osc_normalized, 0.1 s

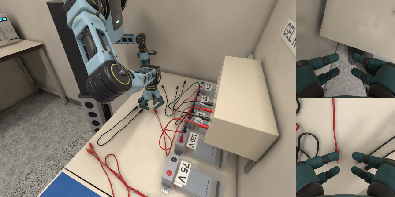R 281 -178 36, -1 -1 -100, -95 -30 1, 25, tips 19 -20 109, 19 20 109, -19 20 109, -19 -20 109. L 224 246 57, 14 -1 -99, -6 -100 0, 24, tips 19 20 109, 19 -20 109, -19 -20 109, -19 20 109. Base. Camera 312 -768 580, -6 78 -63, 100 7 -2

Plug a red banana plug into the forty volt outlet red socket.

[0.024, -0.011, -0.013, 0.000, 0.000, 0.000, 0.55, 0.000, 0.000, 0.000, 0.000, 0.000, 0.000, 0.000, 0.000, 0.000, 0.000, 0.000, 0.000, 0.000, 0.000, 0.000, 0.000, 0.000, 0.000, 0.57, 0.000, 0.000, 0.000, 0.000, 0.000, 0.000, 0.000, 0.000, 0.000, 0.000, 0.000, 0.000, 0.000, 0.000, 0.000]
